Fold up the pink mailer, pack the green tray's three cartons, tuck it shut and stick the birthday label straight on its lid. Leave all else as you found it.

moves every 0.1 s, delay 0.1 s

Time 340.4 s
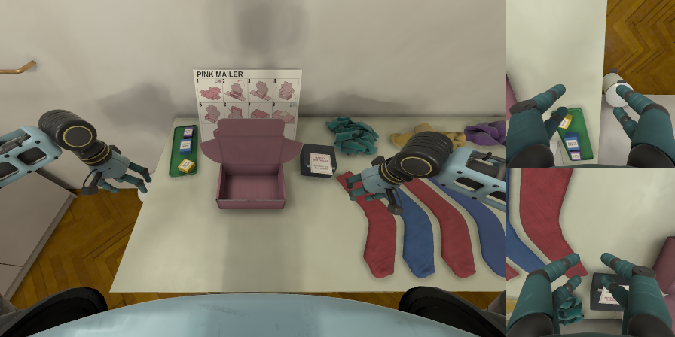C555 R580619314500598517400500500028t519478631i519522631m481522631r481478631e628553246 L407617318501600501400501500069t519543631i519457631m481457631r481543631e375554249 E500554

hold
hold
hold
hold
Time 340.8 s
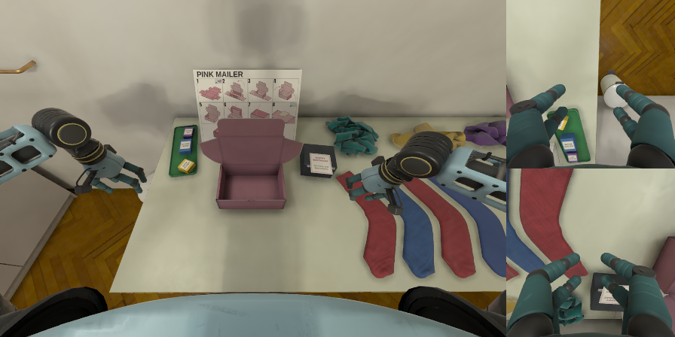C555 R580619314500598517400500500028t519478631i519522631m481522631r481478631e628553246 L406617318500600500400500500069t519543631i519457631m481457631r481543631e375554249 E500554

hold
R501500499
R502500499
hold
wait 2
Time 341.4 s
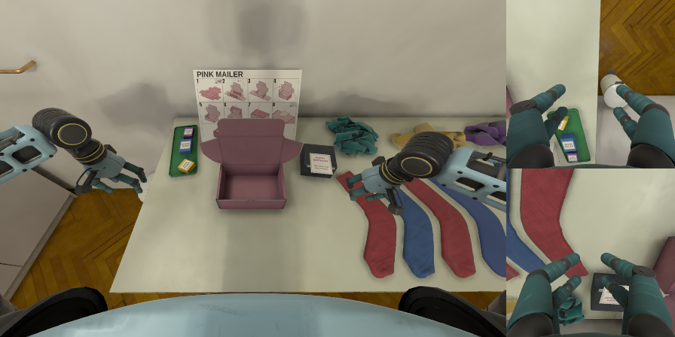C555 R581619314500598517400500500028t519478631i519522631m481522631r481478631e628553246 L406617318500600500400500500069t519543631i519457631m481457631r481543631e375554249 E500554

R500499499 L500499499
R500495499e500496501 L500495499e500494500
R500487499e500488501 L500487499e500486500
R500478499e500479501 L500477499e500478500
R500470499e500474500 L500470499e500473500
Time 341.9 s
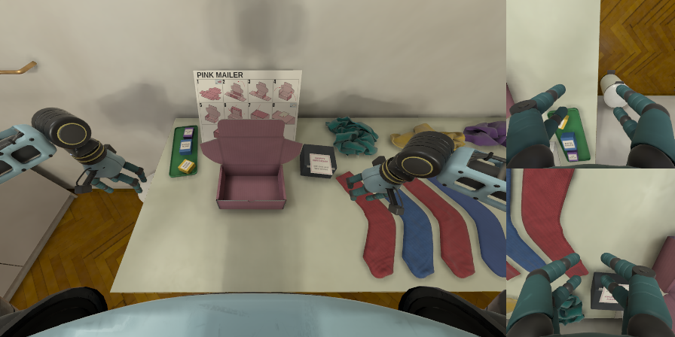C555 R581619314500598517400500500028t519478631i519522631m481522631r481478631e628551246 L406617318500600500400500500069t519543631i519457631m481457631r481543631e375552249 E500554

R500467499e500472500 L500467499e500472500
R500468499e500472500 L500468499e500472500
R500471499e500472501 L500471499e500473500
R500476499e500473501 L500476499e500473501
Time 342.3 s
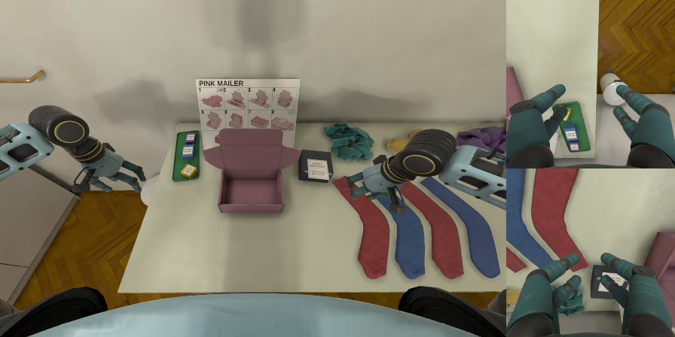C555 R581618314500598517400500500028t519478631i519522631m481522631r481478631e628552246 L406615318500600500400500500069t519543631i519457631m481457631r481543631e375553249 E500554

R500483499e500478502 L500483499e500478501
hold
hold
hold
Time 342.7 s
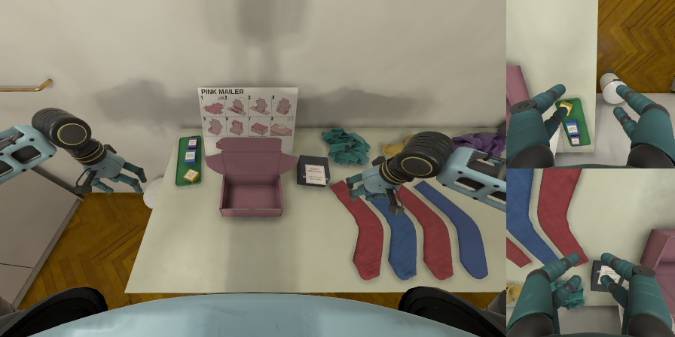C555 R581619314500598517400500500028t519478631i519522631m481522631r481478631e628553246 L406617318500600500400500500069t519543631i519457631m481457631r481543631e375554249 E500554

hold
B503500498
B512501492
B525503484
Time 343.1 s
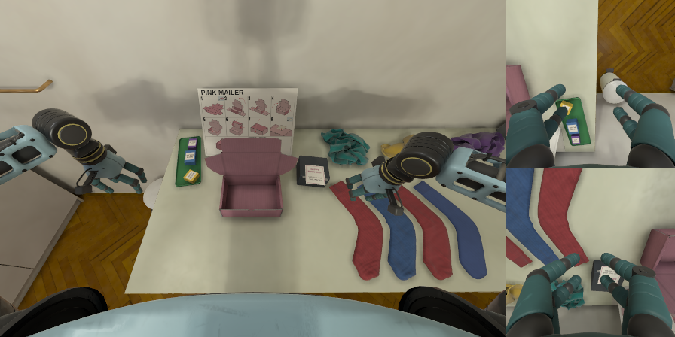C554 R581619315500598518400500500028t519478631i519522631m481522631r481478631e628553248 L406617319500600500400500500069t519543631i519457631m481457631r481543631e375554250 E500554

B538504476
B547505470
B551505467
B551505468
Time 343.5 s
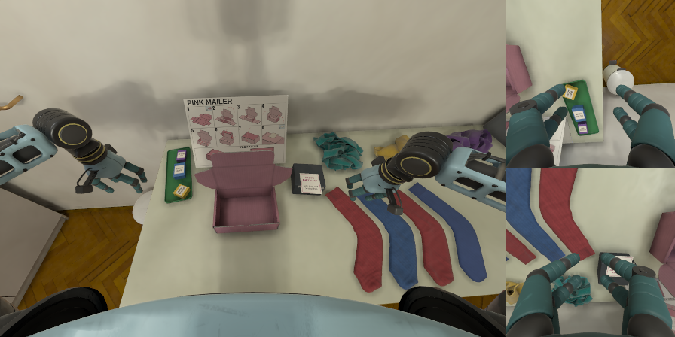C555 R581619315500598517400500500028t519478631i519522631m481522631r481478631e628553245 L406617319500600500400500500069t519543631i519457631m481457631r481543631e375554245 E500554

B547504470
B539504475
B528503482
B515502490
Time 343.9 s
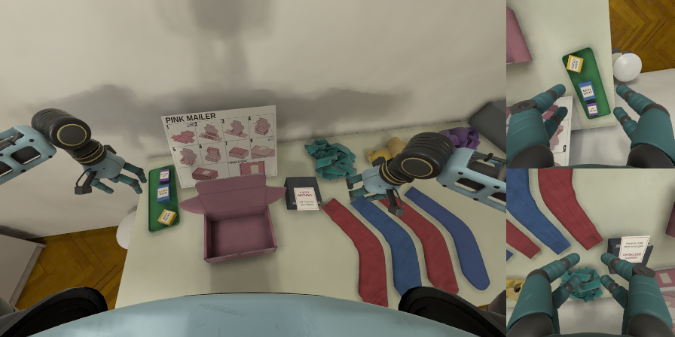C555 R580619313500599517400500500028t519478631i519522631m481522631r481478631e628552244 L406617317500600500400500500069t519543631i519457631m481457631r481543631e375553247 E500554

hold
hold
hold
hold
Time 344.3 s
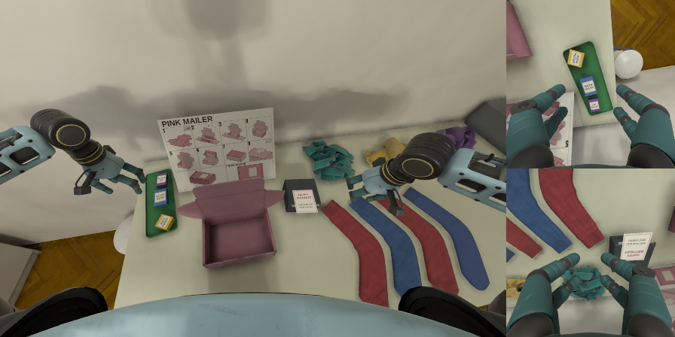C555 R581619314500598518400500500028t519478631i519522631m481522631r481478631e628552246 L406617318500600500400500500069t519543631i519457631m481457631r481543631e375554249 E500554

hold
hold
hold
hold
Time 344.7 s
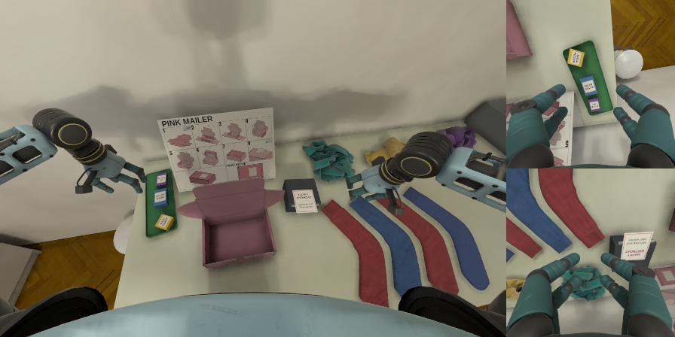C555 R581619314500599517400500500028t519478631i519522631m481522631r481478631e628553245 L406617318500600500400500500069t519543631i519457631m481457631r481543631e375554248 E500554

hold
hold
hold
L501520509500494500500t500495500i500505500m500505500r500494500
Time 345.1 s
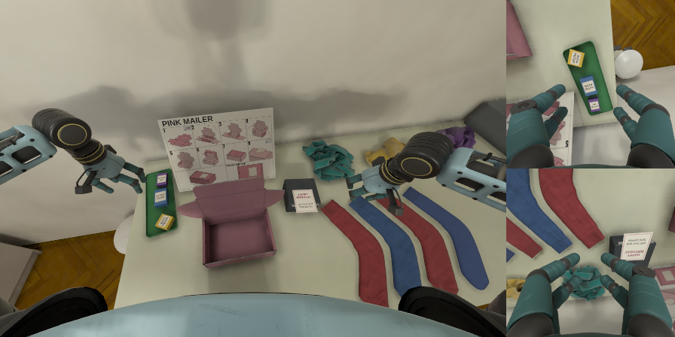C555 R581619314500598517400500500028t519478631i519522631m481522631r481478631e628553246 L406617318500600500400500500069t519543631i519457631m481457631r481543631e375554249 E500554

L502540517500489500500
L502556523500485500500t500495500i500505500m500505500
L502561525500484500500t500497500i500506500m500506500r500494500
L502562526501483501500t500489499i500517498m500518498r500483498
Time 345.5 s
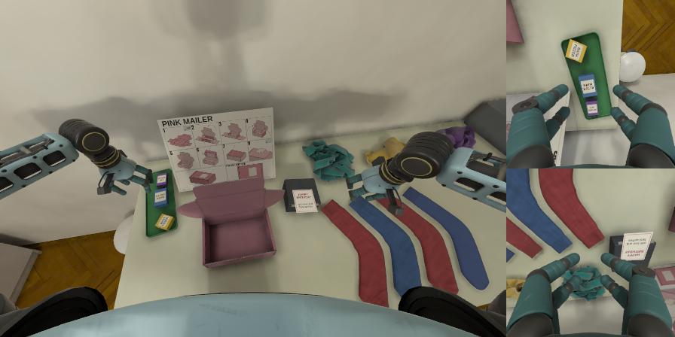C555 R581619314500598517400500500028t519478631i519522631m481522631r481478631e628553246 L406633325501600499401501486059t519538631i519462631m481462631r481537631e377560257 E500554

L502558524501484501500t500496500i500507500m500507500r500493500
L502541516501488501500t500501500i500498500m500498500r500503500
L502521508i500492501
hold
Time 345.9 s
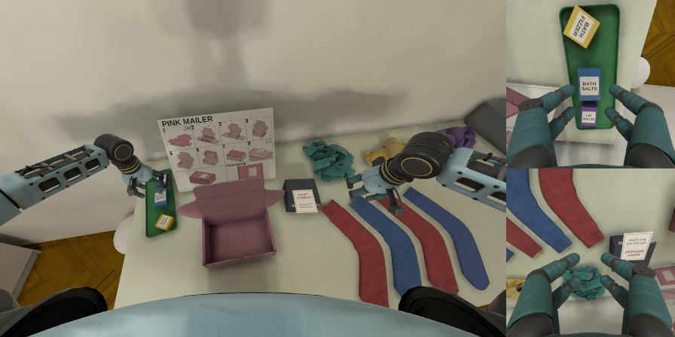C555 R581619314500598517400500500028t519478631i519522631m481522631r481478631e628553245 L407648331500600499404500472049t519534631i519469631m481469631r481531631e382567263 E500554

hold
L500500499
hold
L500507500t500497500i500504499m500504500r500496500
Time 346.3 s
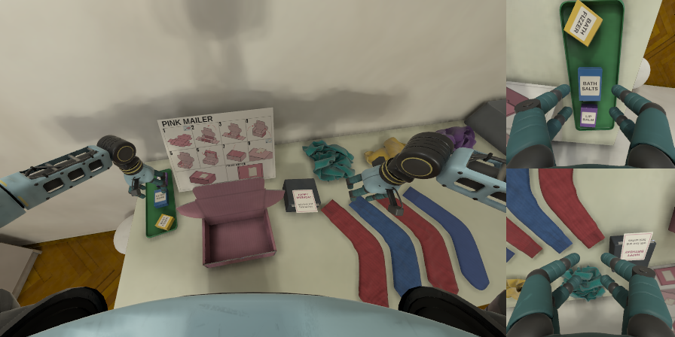C555 R581619314500598517400500500028t519478631i519522631m481522631r481478631e628553246 L407649332500600500404500471056t519536631i519464631m481464631r481536631e382568265 E500554

L501520500t500494499i500510498m500509499r500490499
L501529500t500498500i500504500m500504500r500496500
L501531500i500499500m500499500r500501500
L501528499r500504501
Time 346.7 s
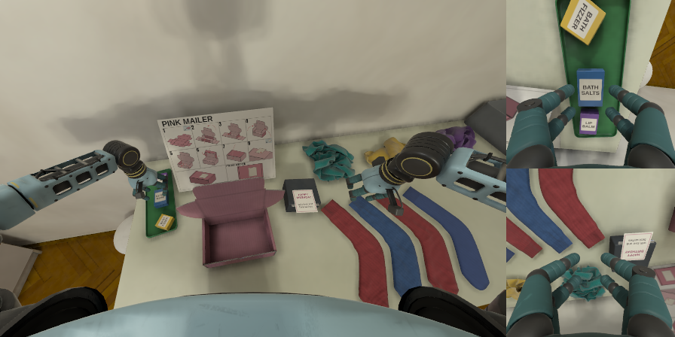C555 R581619314500598517400500500028t519478631i519522631m481522631r481478631e628553246 L407655332500600499404500471047t519533631i519470630m481470630r481531630e383570266 E500554

L501525499
L500520498
L500512499e503502503
hold
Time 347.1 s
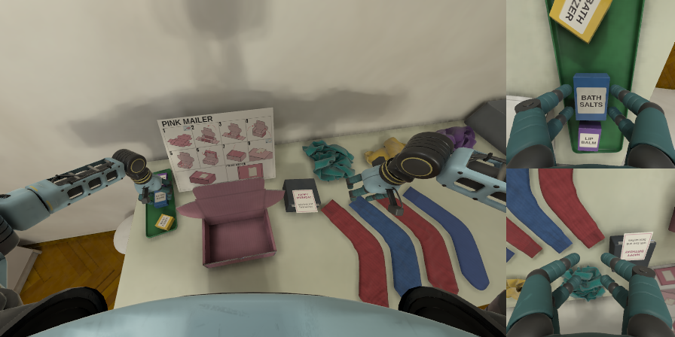C555 R581619314500598517400500500028t519478631i519522631m481522631r481478631e628553246 L407664332500600499404500471051t519534631i519466631m481466631r481534631e386574268 E500554

hold
Lt500495500i500510500m500510500r500490500
hold
Lt500495500i500505500m500505500r500495500
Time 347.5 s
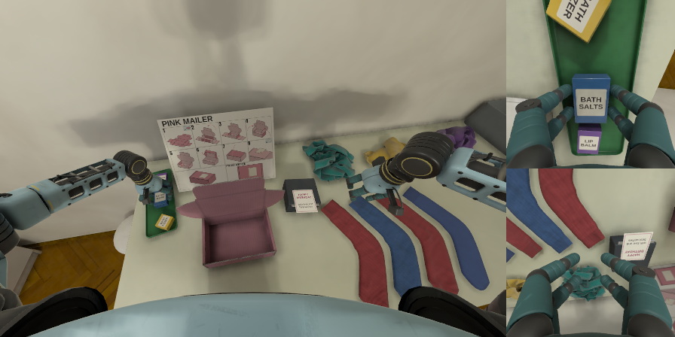C555 R581619314500598517400500500028t519478631i519522631m481522631r481478631e628553246 L407664332500600500404500471045t519531631i519470631m481470631r481531632e386573268 E500554

Lt500498500r500497499
Lt500494499i500508499m500508499r500490498
Lt500491498i500514497m500514497r500484496
Lt500490498i500516496m500516496r500483496
Lm500516496
hold
